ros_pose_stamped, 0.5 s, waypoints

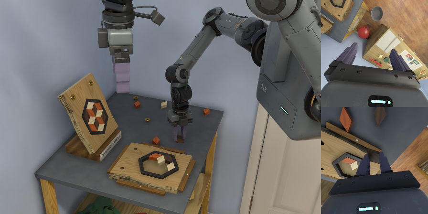R 255 -422 941, 0 0 -100, -99 -16 0, 30. L 530 72 1472, 0 0 -100, 0 100 0, 94. Base. Camera 586 843 1839, -17 -85 -50, -98 18 2
right_pose: {position: {x: 0.2547, y: -0.4218, z: 0.9409}, orientation: {x: -0.760, y: 0.650, z: 0.000, w: 0.001}}
right_gripper: {position: 0.0297}
left_pose: {position: {x: 0.5300, y: 0.0719, z: 1.4721}, orientation: {x: 0.000, y: 1.000, z: 0.000, w: 0.001}}
left_gripper: {position: 0.0940}
base: {forward: 0.0000, left: 0.0000, turn_left: 0.000}

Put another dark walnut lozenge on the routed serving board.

right_pose: {position: {x: 0.3758, y: -0.3307, z: 0.9409}, orientation: {x: -0.708, y: 0.706, z: 0.000, w: -0.001}}
right_gripper: {position: 0.0187}
left_pose: {position: {x: 0.5301, y: 0.0718, z: 1.4722}, orientation: {x: 0.000, y: 1.000, z: 0.000, w: 0.001}}
base: {forward: 0.0000, left: -0.0001, turn_left: 0.000}
